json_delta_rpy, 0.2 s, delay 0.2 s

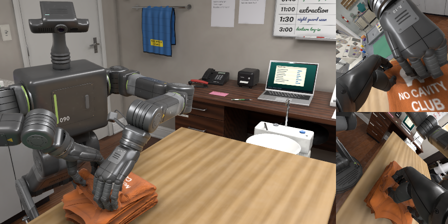R 398 -130 86, 3 1 -100, -14 99 1, 17, tips 16 41 120, 21 71 124, 4 74 124, -13 74 122, -28 75 109. L 503 -117 84, -6 -1 -100, -14 99 0, 14, tips 16 -39 120, 21 -67 124, 4 -70 124, -12 -70 122, -28 -71 109. Base. Camera 1080 -443 543, -70 63 -34, 68 74 -2

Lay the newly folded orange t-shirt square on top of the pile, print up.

{"right": {"position": {"x": 0.7, "y": -2.6, "z": 0.3}, "grip": 0.24, "thumb": {"thumb_x": 0.1, "thumb_y": -2.8, "thumb_z": 0.6}, "index": {"index_x": 0.0, "index_y": 1.5, "index_z": 0.4}, "ring": {"ring_x": 0.0, "ring_y": -1.5, "ring_z": 0.1}}, "left": {"position": {"x": 0.2, "y": -1.3, "z": -0.3}, "grip": 0.23, "thumb": {"thumb_x": -0.3, "thumb_y": 2.4, "thumb_z": 0.3}, "index": {"index_x": 0.1, "index_y": -1.2, "index_z": 0.2}, "ring": {"ring_x": 0.0, "ring_y": 1.4, "ring_z": 0.0}}}
